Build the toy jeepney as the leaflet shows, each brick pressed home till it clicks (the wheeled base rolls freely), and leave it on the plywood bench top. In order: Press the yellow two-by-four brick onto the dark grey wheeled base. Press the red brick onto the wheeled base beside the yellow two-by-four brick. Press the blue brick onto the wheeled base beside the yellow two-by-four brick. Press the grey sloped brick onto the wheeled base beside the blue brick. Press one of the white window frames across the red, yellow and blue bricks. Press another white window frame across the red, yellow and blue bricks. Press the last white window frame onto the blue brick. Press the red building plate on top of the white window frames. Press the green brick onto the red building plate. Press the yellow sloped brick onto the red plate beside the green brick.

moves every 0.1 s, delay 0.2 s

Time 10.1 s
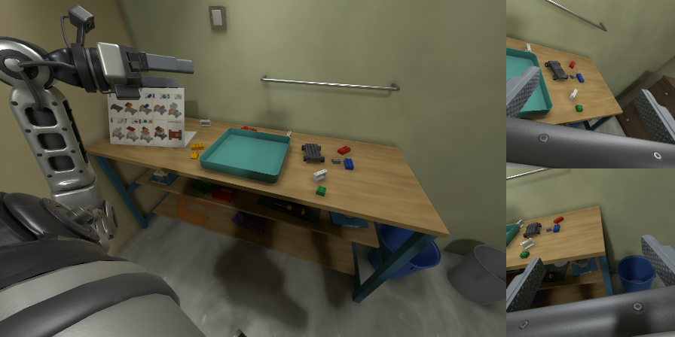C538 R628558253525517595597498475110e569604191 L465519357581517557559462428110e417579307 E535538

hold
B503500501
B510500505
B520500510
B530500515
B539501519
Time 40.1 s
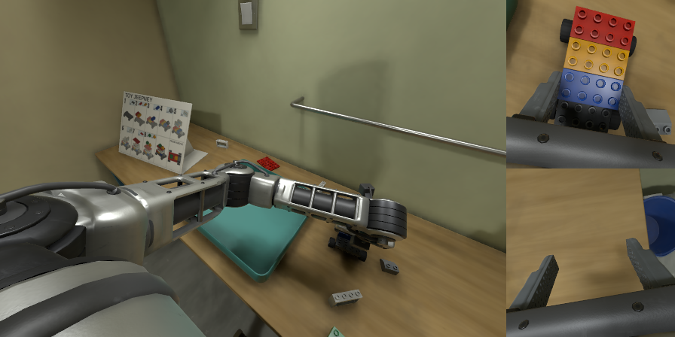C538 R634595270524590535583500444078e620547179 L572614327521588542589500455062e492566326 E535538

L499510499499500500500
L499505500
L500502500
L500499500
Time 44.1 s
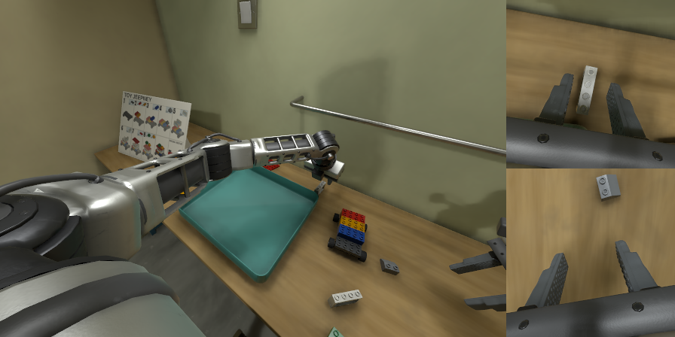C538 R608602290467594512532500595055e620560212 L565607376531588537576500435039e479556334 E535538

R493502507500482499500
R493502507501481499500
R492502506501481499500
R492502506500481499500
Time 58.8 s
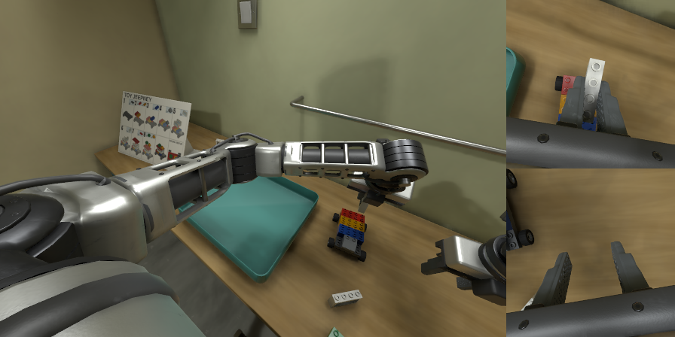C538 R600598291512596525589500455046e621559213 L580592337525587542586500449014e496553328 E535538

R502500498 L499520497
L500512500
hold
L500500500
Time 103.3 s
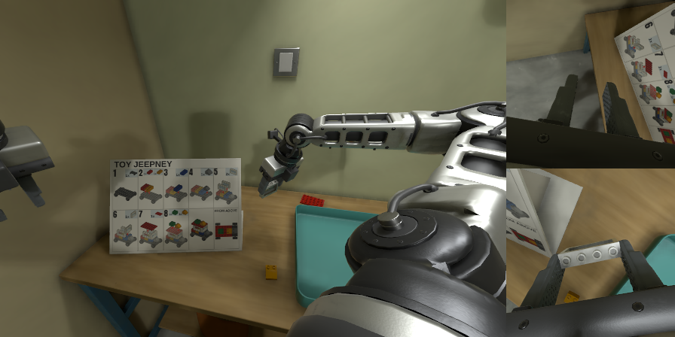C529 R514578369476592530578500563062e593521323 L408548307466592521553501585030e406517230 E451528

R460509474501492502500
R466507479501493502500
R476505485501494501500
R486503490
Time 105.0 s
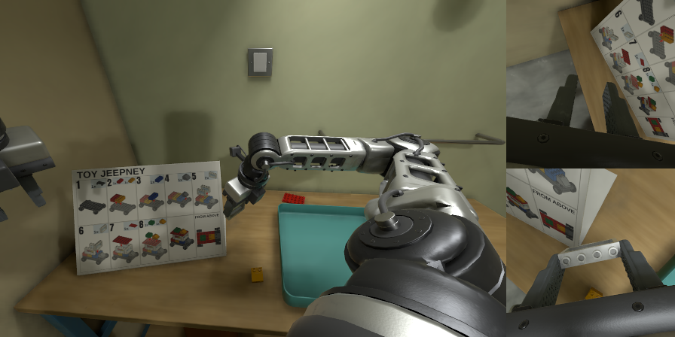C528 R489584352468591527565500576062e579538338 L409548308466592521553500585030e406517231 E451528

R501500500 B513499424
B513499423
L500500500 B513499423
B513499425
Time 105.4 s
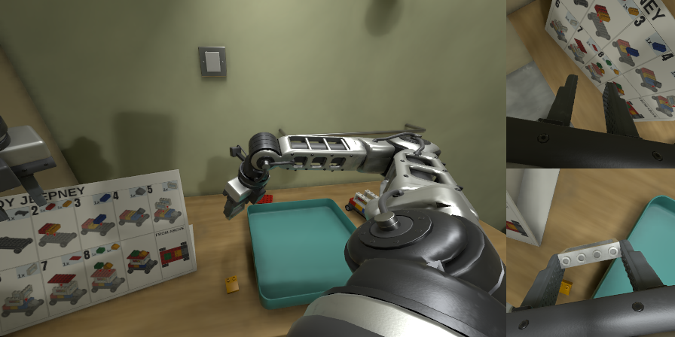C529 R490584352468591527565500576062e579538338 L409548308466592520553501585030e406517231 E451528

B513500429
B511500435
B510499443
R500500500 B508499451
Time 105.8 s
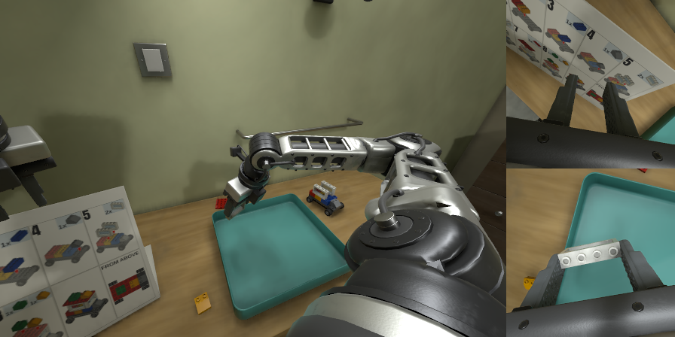C529 R490584352467591527565500576062e579538338 L409548308466592520553501585030e406517231 E451529

L499500500 B507500461
R499500500 L499500499 B505500472
B503500484
R499500500 L499500499
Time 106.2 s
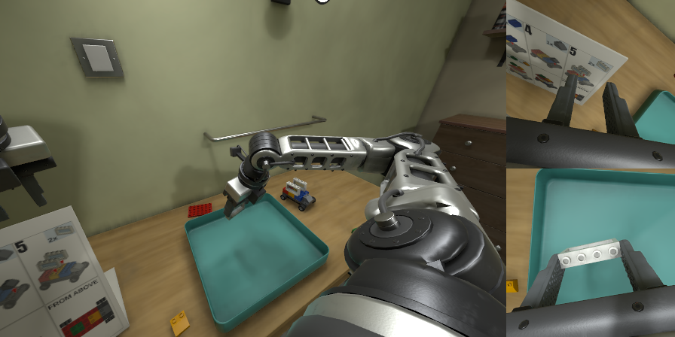C529 R490584352467591527565500576062e579538338 L409548308466592520553501585030e406517231 E451529

hold
hold
hold
hold
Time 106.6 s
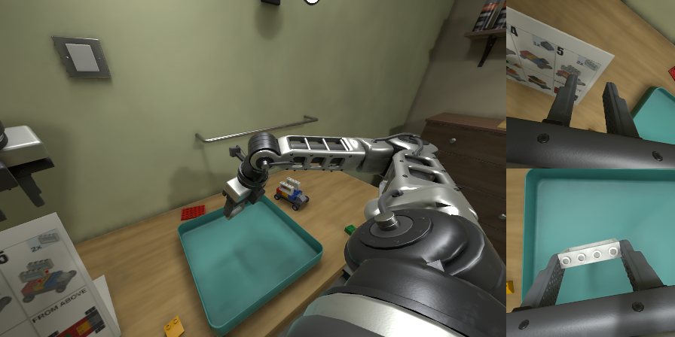C529 R489584352468591527565500576062e579538338 L408548307466592521553501585030e406517230 E451529

E500510
E498529
E497547
E496547
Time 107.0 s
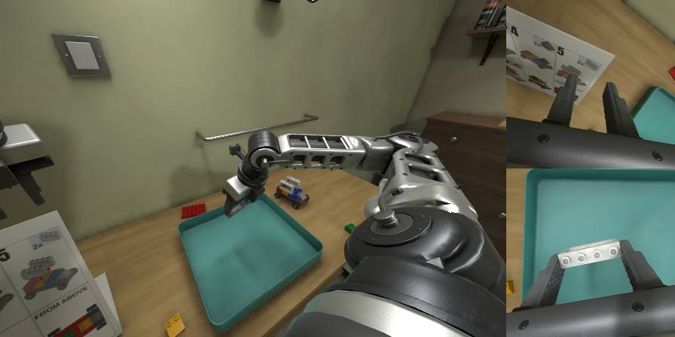C530 R489583352468591527565500576062e579538338 L408547308466592521553501585030e406517230 E451530

hold
hold
hold
hold
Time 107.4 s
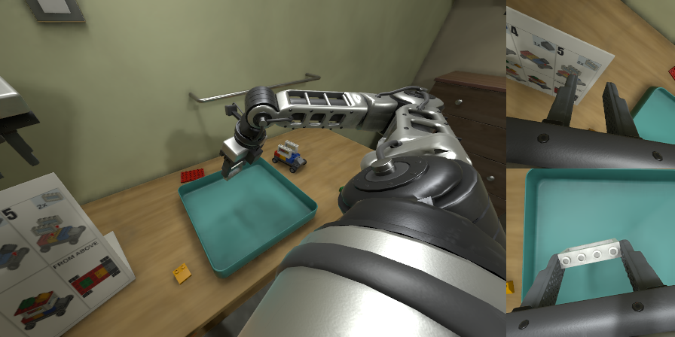C540 R488580353467591527564500577062e578535341 L407544308466592520552501586030e406514231 E450540

hold
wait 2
R507501507
R515501514499501499500
R525502524
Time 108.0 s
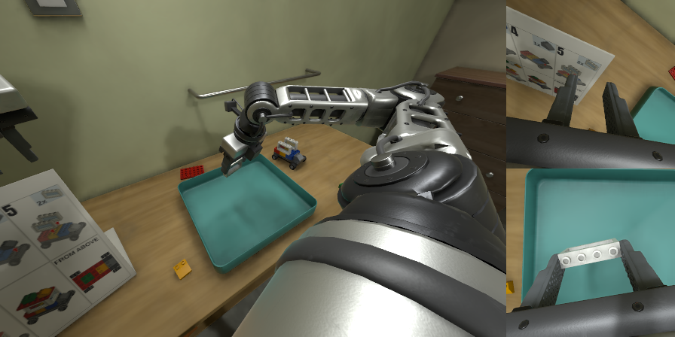C540 R488580354467591527563500577062e577535341 L407544308466592520552501586030e406514231 E450540

R532503531499501498500
R537503536498501498500
R538504538498502498500
R539504539499502498500
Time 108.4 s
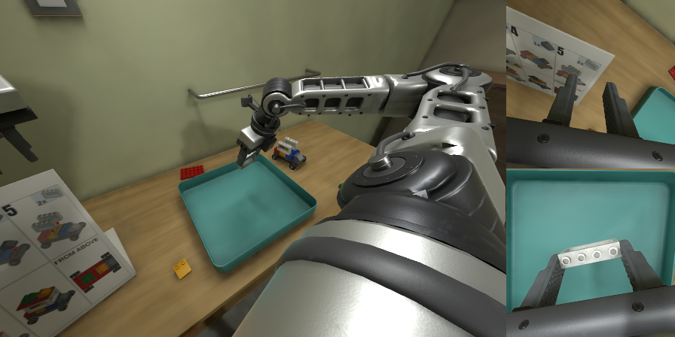C540 R499581365470592526565500576062e585526335 L407544308466592520552501586030e406514231 E450540

R540503538499501498500
R540503538498501498500
R539504538498502498500
R539504538498502497500
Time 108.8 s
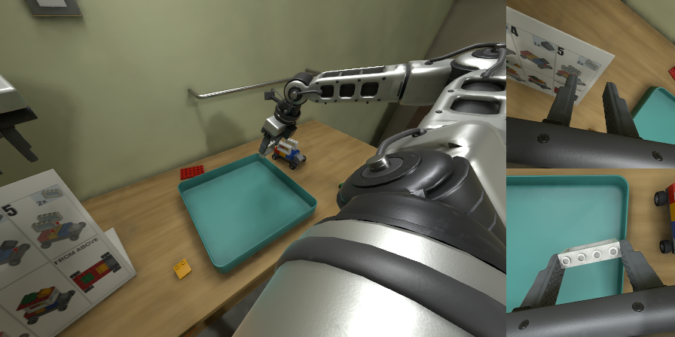C540 R516583382473593524566500575062e589519329 L407544308466592520552501586030e406514231 E450540

R539504538
R539504538499501498500
R537504537499501498500
R531507531499501497500
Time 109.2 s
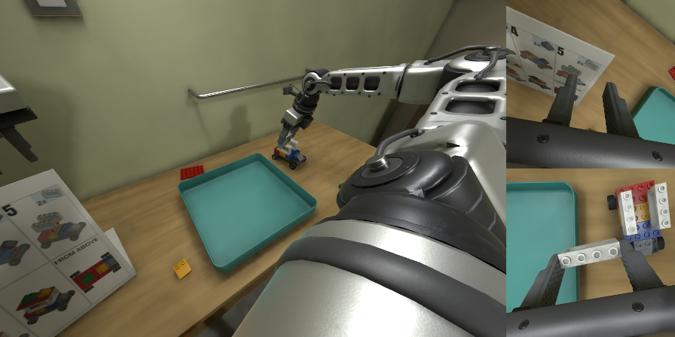C540 R533584399476595522568501573062e589520330 L407544308466592520552501586030e406514231 E450540

R524510523499501498500
R514515513
R505517505
R501512501
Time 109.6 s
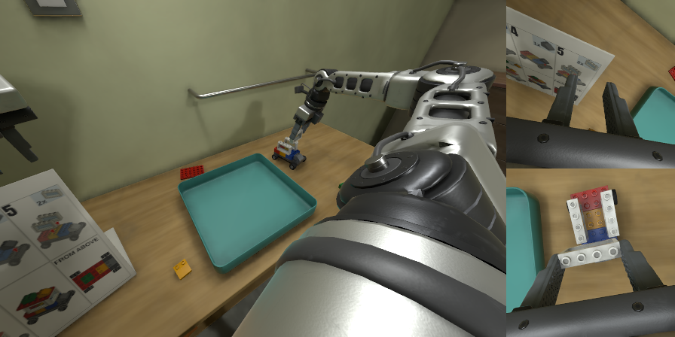C540 R545588412478596520569501572062e585525335 L407544308466592520552501586030e406514231 E450540

hold
hold
hold
R501505499500501500500
R502511499
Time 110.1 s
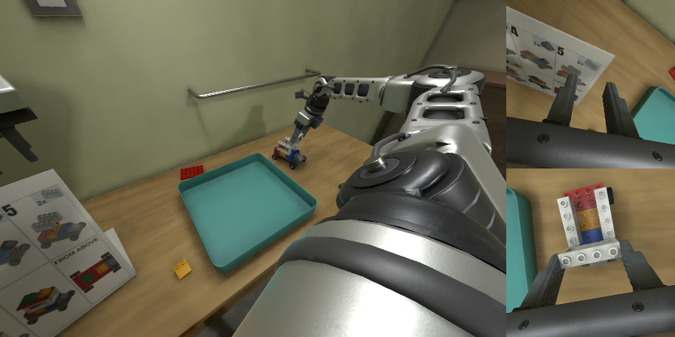C540 R546592412479596520569500572062e584527336 L407544308466592520552501586030e406514231 E450540

R502515499
R501516500
R500516500
R499514500
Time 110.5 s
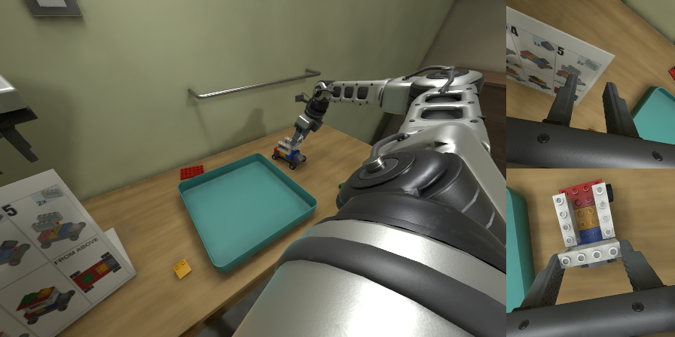C540 R546596412479596520570500572062e584527336 L407544308466592520552501586030e406514231 E450540

R499510501
R499506501
R499503501
R500502500
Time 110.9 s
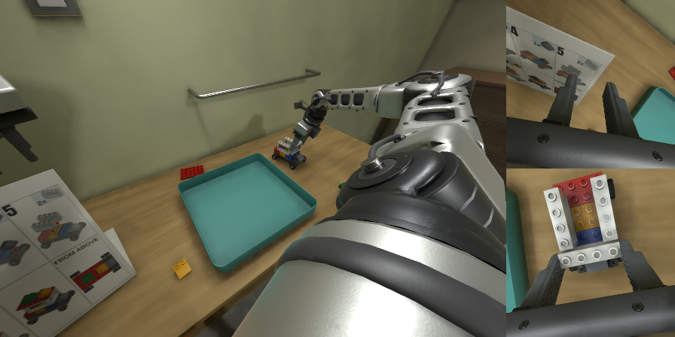C540 R546602412479596520570500572062e583529337 L407544308466592520552501586030e406514231 E450540

R500502500
hold
R500501500500500499500
hold
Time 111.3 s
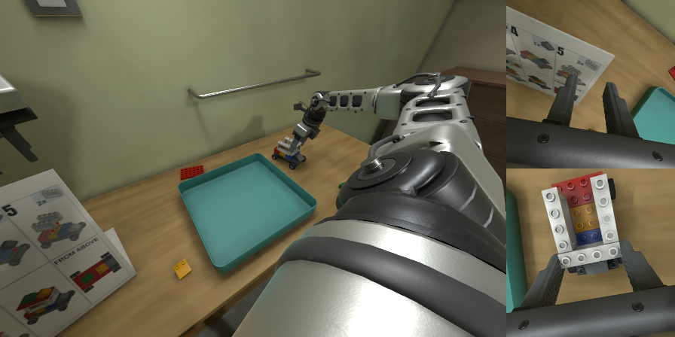C540 R546603412479596520570500572062e583530337 L407544308466592520552501586030e406514231 E450540

hold
R500505500
R500509500
R501513499499500499500
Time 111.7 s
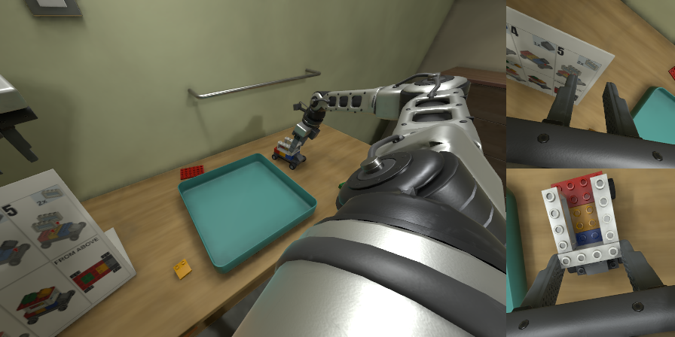C540 R546603412479596520570500572062e583530337 L407544308466592520552501586030e406514231 E450540

R501517499498500498500
R501520499
R502524498498500497500
R502525498
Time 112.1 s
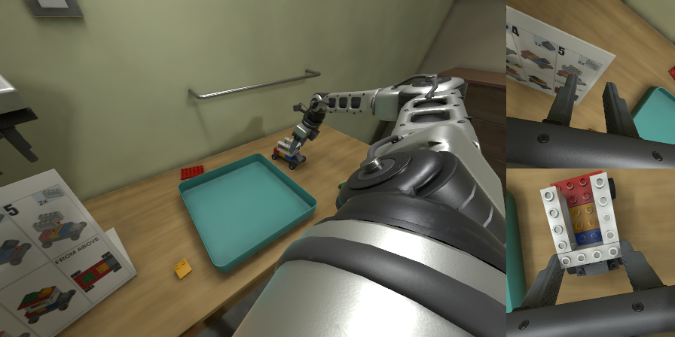C540 R546604413479595521570500572062e582531338 L407544308466592520552500586030e406514231 E450540

R502525498497500497500
hold
hold
hold
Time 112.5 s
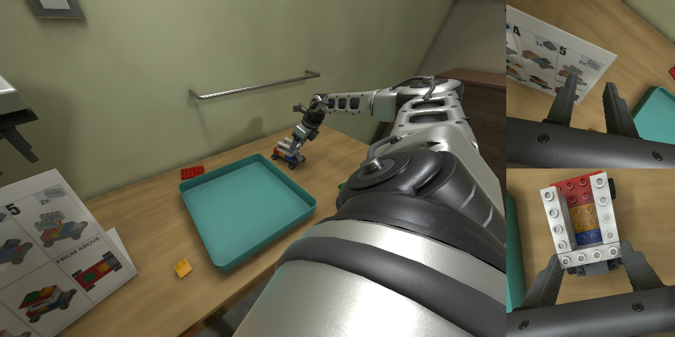C540 R546604414479595521570500572062e582531339 L407544308466592521552500586030e406514232 E450540

hold
R502524498
R502517498498500498500
R502509498499500499500
R501504499
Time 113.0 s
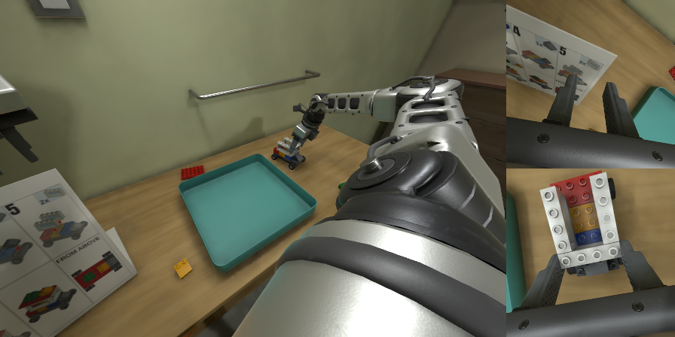C540 R546604414479595521570500571062e582531339 L407544308466592521552500586030e406514232 E450540

R500500500
R500498500
R500497500
hold
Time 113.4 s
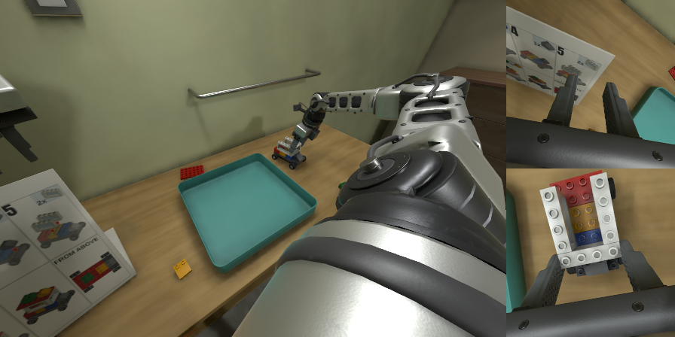C540 R546604412479596521570500572062e583530337 L407544308466592520552501586030e406514231 E450540

R500500501500500501516
hold
hold
hold
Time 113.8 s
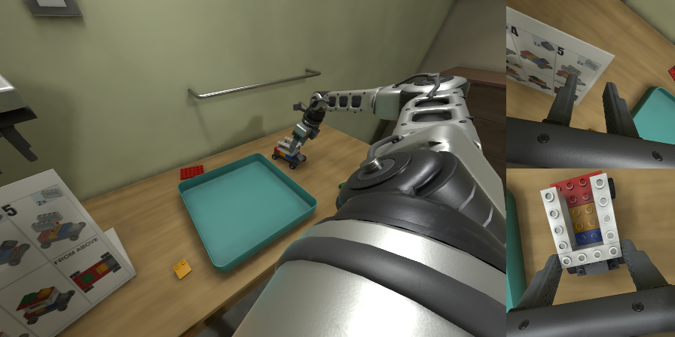C540 R546603412479596520570500572078e583530337 L407544308466592520552501586030e406514231 E450540

R500499499
R500491499
R499482500
R491472499501501500500
R480469497501502500531
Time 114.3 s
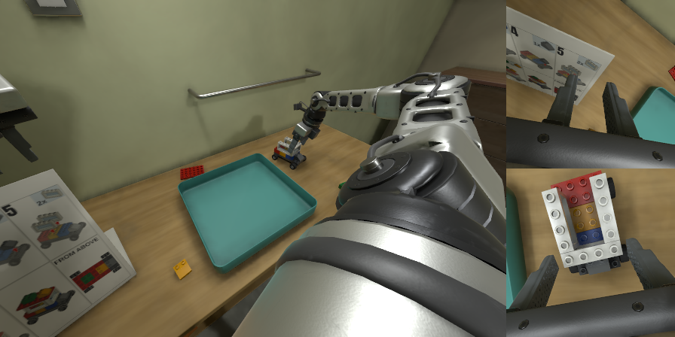C540 R546602412479596520570500572078e583529337 L407544308466592520552501586030e406514231 E450540

R466482495500504500500
R453500493500506500500
R447509492500507501500
R447509492500506501500
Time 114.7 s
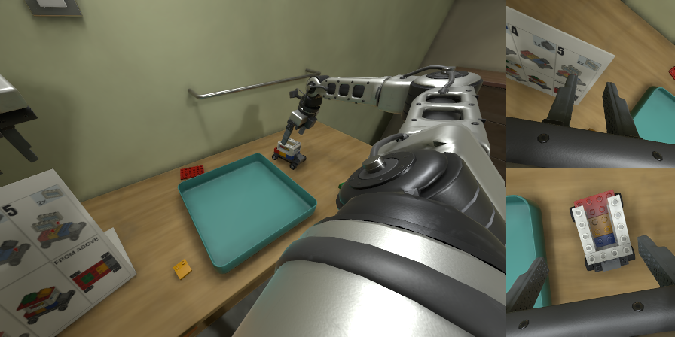C540 R538591411480595522572500569109e583528337 L407544308466592520552501586030e406514231 E450540

R447509492501506501500
R446510492501507500500e473523514
R447510492501507500500e468520515
R447509492501506501500
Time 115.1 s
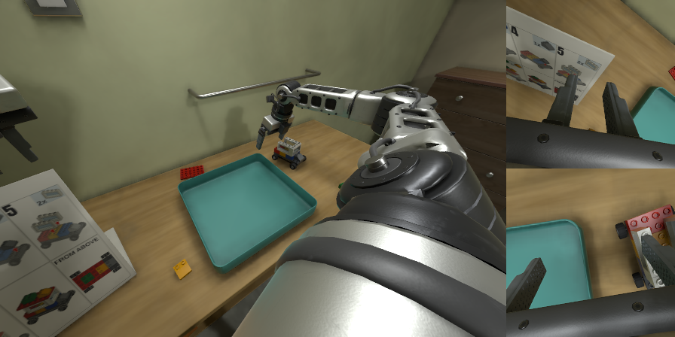C540 R515595407481595524579500562109e575538342 L407544308466592520552501586030e406514231 E450540

R447509491500506501500
R447509492500507501500
R447509492501507500500
R448509492501507500500
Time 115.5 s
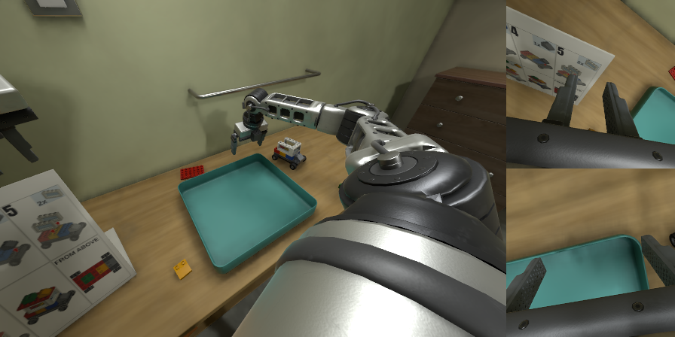C540 R492599403483595527584500554109e560548348 L407544308466592520552501586030e405514231 E450540

R448509492501506501500
R448509492501506501500
R447509491501506500500
R447509491501507500500
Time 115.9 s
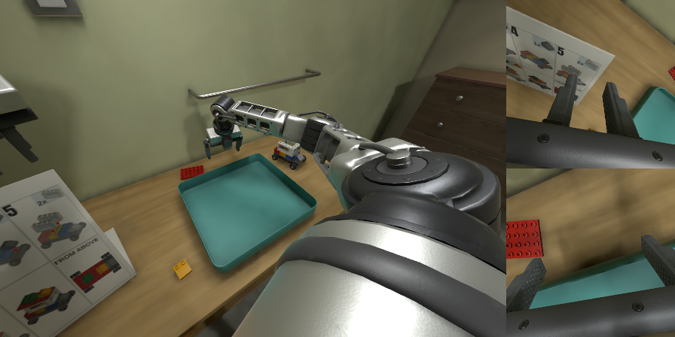C540 R469603399486595529590500545109e540554349 L407544308466592520552501586030e406514231 E450540

R449509492501506501500
R454509493501505501500
R469511495501504500500
R484512497
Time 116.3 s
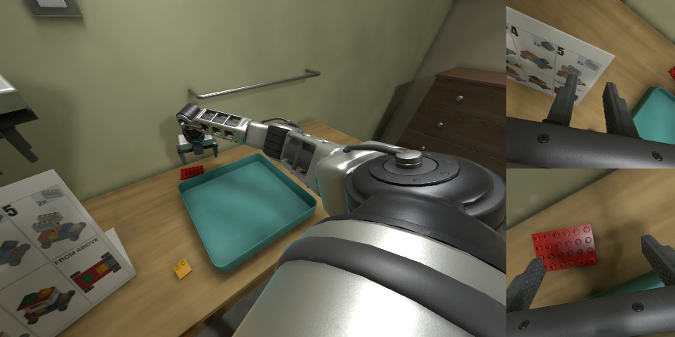C540 R448607396488594531593500536109e517556346 L407544308466592520552501586030e406514231 E450540

R495509499500501501500
L500500500
hold
R500500500
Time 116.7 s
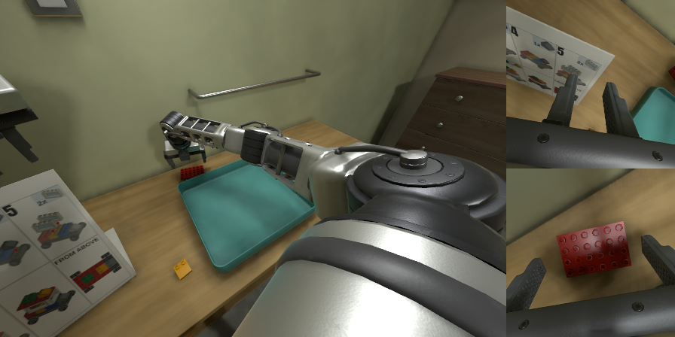C540 R437612393489594532595500532109e506557342 L407544308466592520552501586030e406514231 E450540

R500502500
R500507500
R500513499
R500517499
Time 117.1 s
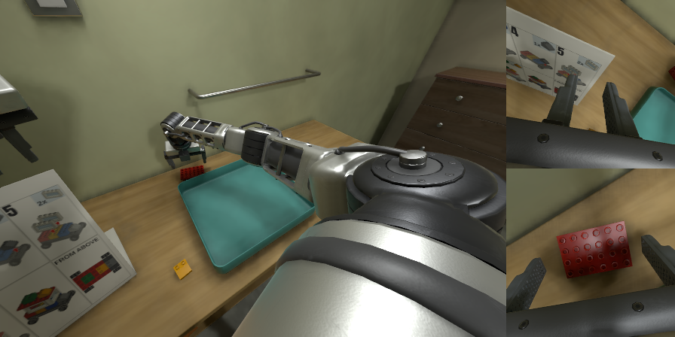C540 R437612394489594532595500532109e506557342 L407544308466592520552501586030e405514231 E450540

R500518500
R501517500
R501514500
R500508500
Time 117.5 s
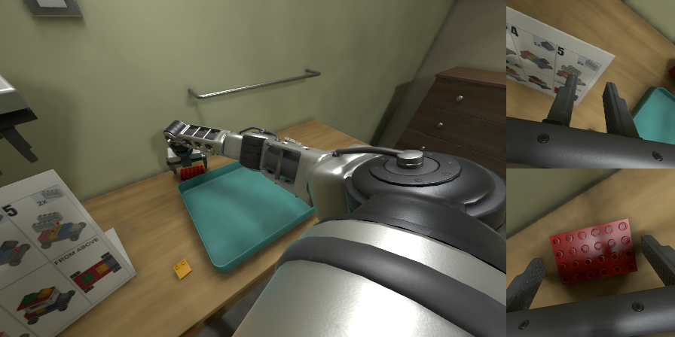C540 R437619393489594532595500532109e505559340 L407544308466592520552501586030e405514231 E450540

hold
hold
R500500500500500500460
R500500500500500500460
R500500500500500500460
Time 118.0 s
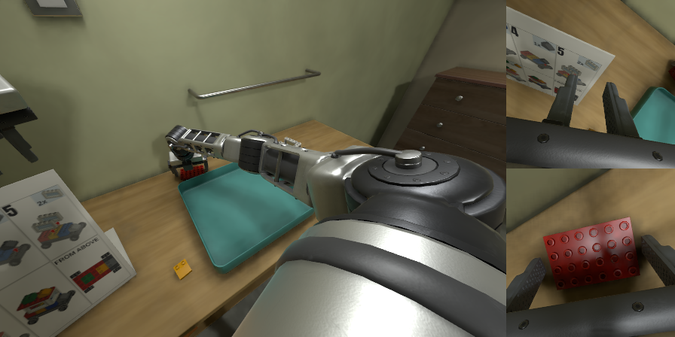C540 R437622393489594532595500532109e505560339 L407544308466592520552501586030e405514231 E450540

R500500500500500500490
R500498500500500500490
R500491500500500500490
R501481500
R506473498500502500500
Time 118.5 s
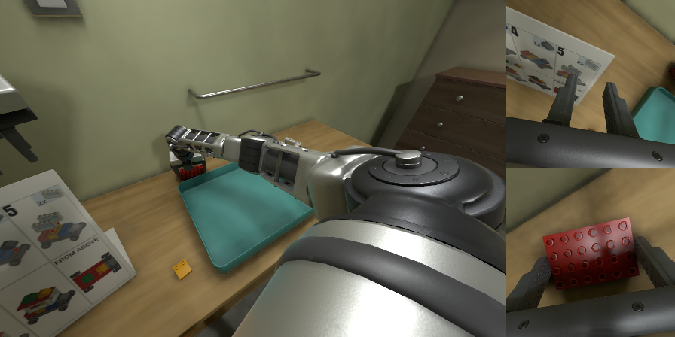C540 R437622393489594532595500532094e505560340 L407544308466592520552501586030e405514231 E450540

R514468497500504499500
R526469494500507500500
R536471491499510500500
R543472490499512500500
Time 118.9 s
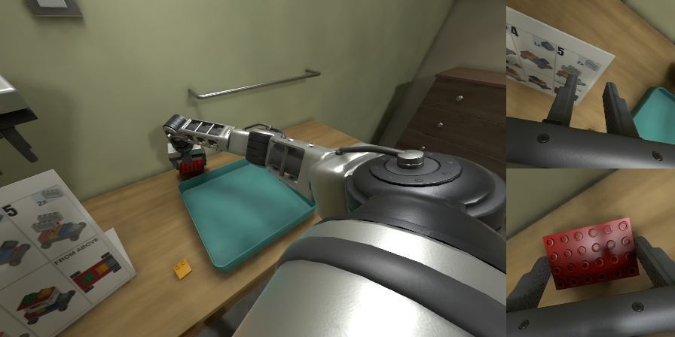C540 R440611393490594533596500529094e510558343 L407544308466592520552501586030e406514231 E450540

R544470489499513499500
R545470488499513499500
R546471488500513499500
R546471489500513500500
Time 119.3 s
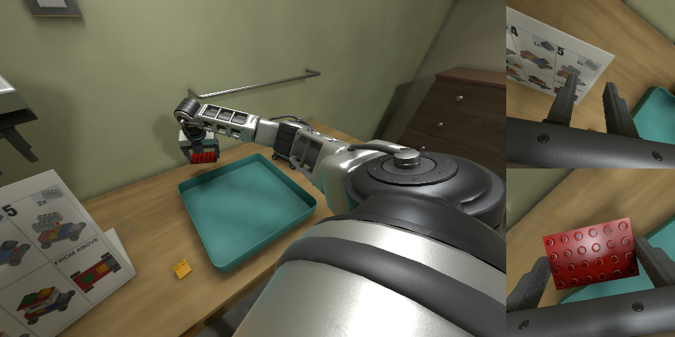C540 R457598389495594534599500513094e528555349 L407544308466592520552501586030e405514231 E450540

R545470489499513500500
R546471489499513499500
R548473491499513499500
R551480496499514500500
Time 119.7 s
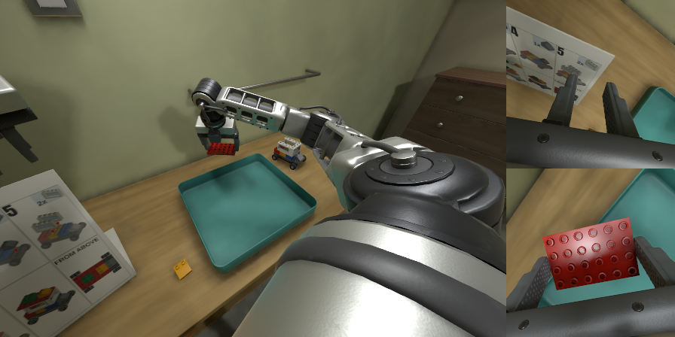C540 R477585384502594535600501494094e544550350 L407544308466592520552501586030e405514231 E450540

R553488502499515500500
R553498509499514500500
R552505514500514500500
R551512517500513499500
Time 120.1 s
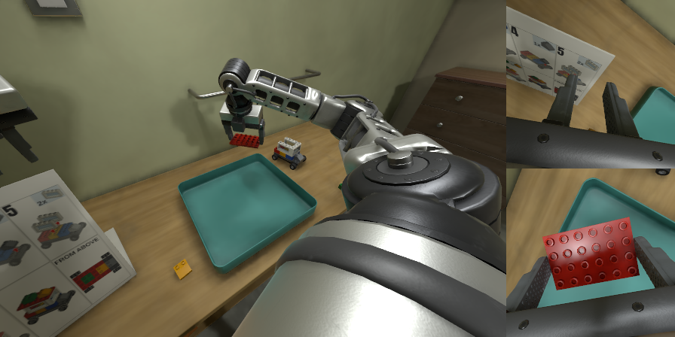C540 R499576382509594533596500473094e561544348 L407544308466592520552501586030e405514231 E450540

R549515519500513499500
R548517521500513500500
R548517520500512500500
R549516520500512500500
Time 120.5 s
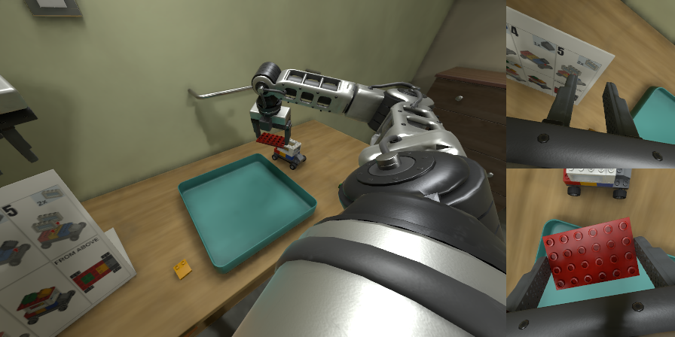C540 R521580390516594530589500454094e576535342 L407544308466592520552501586030e405514231 E450540

R548516520500512500500
R544515519500512500500
R539514516500510500500
R527514510500507500500
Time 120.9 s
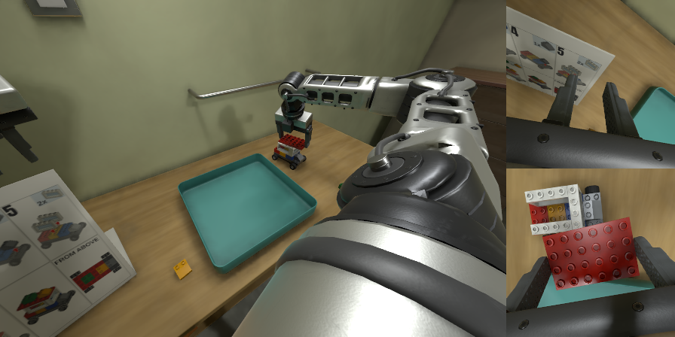C540 R542588399521594526579500439094e583528337 L407544308466592520552500586030e405514231 E450540

R514512505
R505508502501501499500
hold
R499501500500500500500
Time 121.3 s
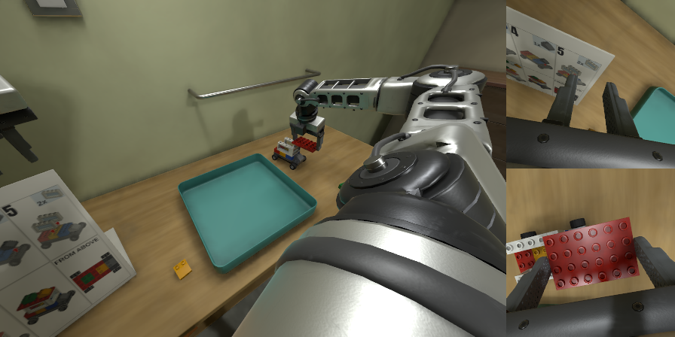C540 R554594404523594524572500430094e584527335 L407544308466592520552501586030e405514231 E450540

R499500500
R499500501
R494500506
R487501512
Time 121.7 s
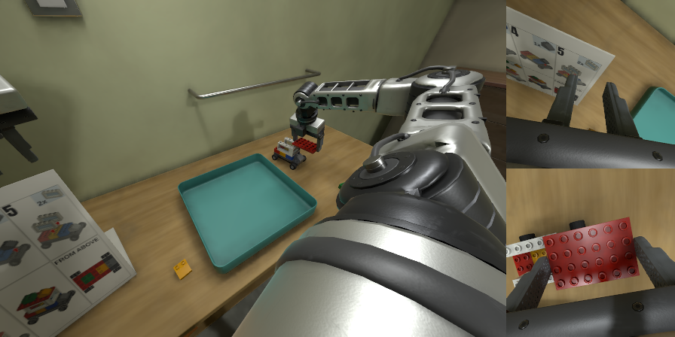C540 R554595404524594524572500430094e584527336 L407544308466592520552501586030e405514231 E450540

R481501520500499500500
R477502525500498500500
R475502526
R477502523500499500500
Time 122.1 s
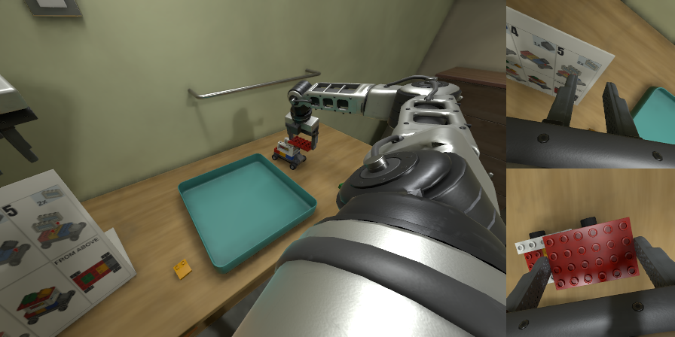C540 R549595409524594524572500431094e580533339 L407544308466592520552501586030e405514231 E450540

R484506516
R491510509
R497509504
R499505502
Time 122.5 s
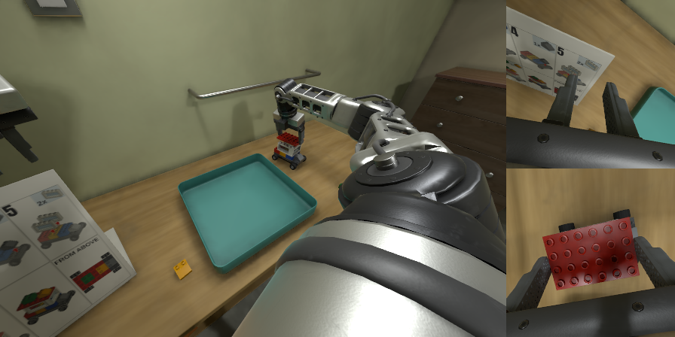C540 R540596419523594524573499432094e567544346 L407544308466592520552501586030e406514231 E450540

R501503500500499500500
hold
R500502499
R499502499
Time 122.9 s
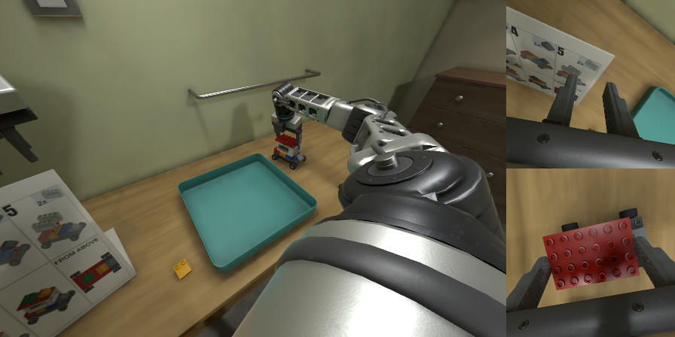C540 R539599420523594525574500432094e566545346 L407544308466592520552501586030e406514231 E450540

hold
R499502500
hold
R500502500
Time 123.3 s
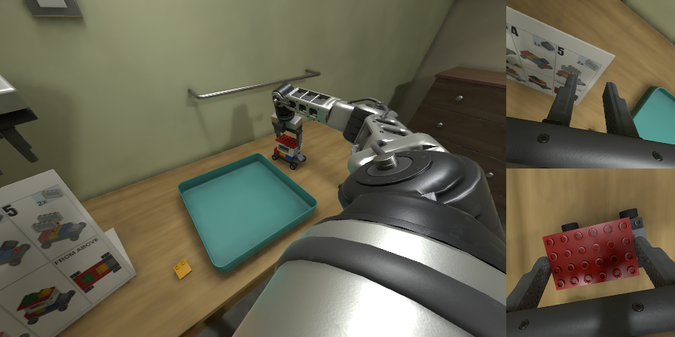C540 R539599420523594525574500432094e566545346 L407544308466592520552501586030e405514231 E450540

hold
hold
hold
R500506500499500501500
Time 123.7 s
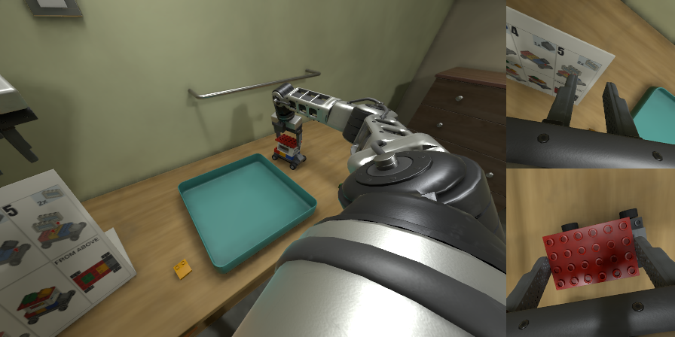C540 R539599420523594525574500432094e566545346 L407544308466592520552501586030e406514231 E450540

R500510500
R500515499499500501500
R499520499498500502500
R499525499497500502500
